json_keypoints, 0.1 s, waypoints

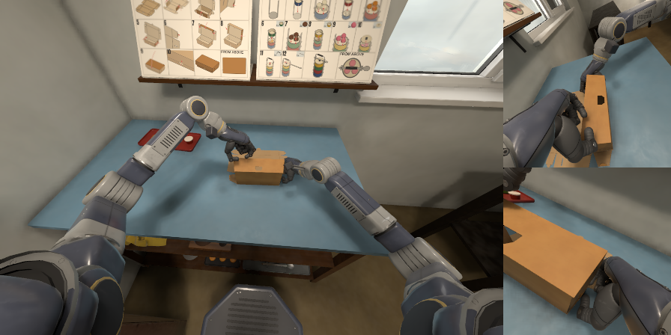R 580 -90 6, 2 35 -94, 98 16 9, 10, tips 17 29 106, 18 64 107, 6 43 75, -10 41 66, -21 39 59. L 547 73 128, -18 -11 -98, -40 92 -3, 10, tips 17 -29 106, 17 -65 108, 6 -44 74, -10 -40 66, -21 -39 60. Base. Head 4 48. Camera 113 6 574, 67 5 -74, 7 -100 0
{"right": {"points": [577.1, -132.5, 118.3, 565.5, -92.6, 4.8, 594.6, -87.8, 7.4], "thumb": [17.3, 29.3, 106.4], "index": [17.6, 64.4, 107.4], "middle": [5.7, 43.2, 74.6], "ring": [-9.5, 40.8, 65.6], "little": [-20.9, 38.7, 59.4]}, "left": {"points": [568.5, 85.5, 245.0, 541.1, 86.5, 127.2, 553.2, 58.8, 128.0], "thumb": [17.3, -29.1, 105.9], "index": [17.4, -65.0, 108.3], "middle": [6.1, -43.9, 74.0], "ring": [-9.7, -39.9, 66.2], "little": [-21.3, -38.9, 60.1]}, "base": [0.0, 0.0, 0.000], "head": [0.071, 0.836]}

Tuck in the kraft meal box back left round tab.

{"right": {"points": [578.3, -132.9, 118.8, 566.2, -93.4, 5.1, 595.0, -88.2, 7.7], "thumb": [18.7, 29.7, 106.5], "index": [17.4, 63.3, 108.0], "middle": [5.6, 43.4, 74.9], "little": [-20.5, 38.8, 58.6]}, "left": {"points": [571.1, 147.2, 223.9, 543.6, 134.7, 106.7, 563.5, 111.8, 108.5], "thumb": [17.3, -29.2, 106.3], "index": [17.2, -65.0, 108.1], "middle": [6.4, -43.3, 74.6], "ring": [-10.5, -40.0, 65.7], "little": [-21.8, -39.7, 58.8]}, "base": [0.9, -0.5, -0.001], "head": [0.064, 0.836]}
